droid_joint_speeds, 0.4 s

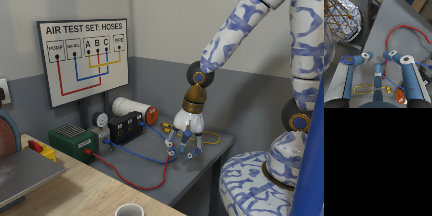R joints -18 4 24 143 -4 24 25, 291 207 98, 12 11 -99, 93 34 15, 28, tips 0 -22 147, 19 11 147, -19 11 146. Torso joints 522. Base. Camera -265 607 506, 80 -48 -36, -51 -86 1

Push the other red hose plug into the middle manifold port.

[0.06, 0.03, 0.02, -0.09, -0.03, 0.00, -0.41, 0.81, 0.000, 0.000, 0.000, 0.000, 0.000, 0.000, 0.000, 0.000, 0.000, 0.000, 0.000, 0.000, 0.000]
